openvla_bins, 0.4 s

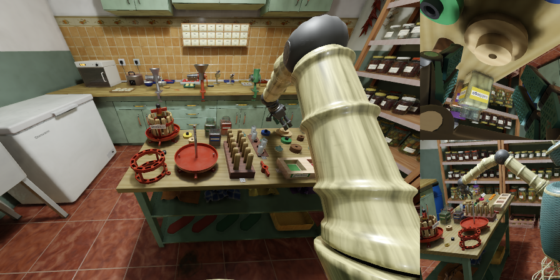R 476 -105 907, 63 57 53, -22 -53 82, 76. Base. Head -9 33. Camera 488, 0 -84 -54

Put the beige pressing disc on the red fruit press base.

140 139 139 128 130 129 173 128 128 128 128 128
